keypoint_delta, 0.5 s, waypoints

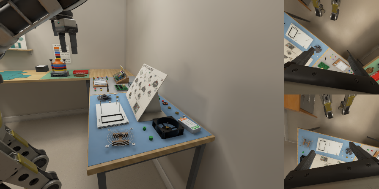R -330 36 612, 0 100 0, -74 0 67, 110. L -505 -44 855, 0 100 0, -74 0 67, 110. Base. Camera 399, 2 36 93, 100 -5 0

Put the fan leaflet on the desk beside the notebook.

R501500498499500501499500501 L502500498499499501499499501 B508500512
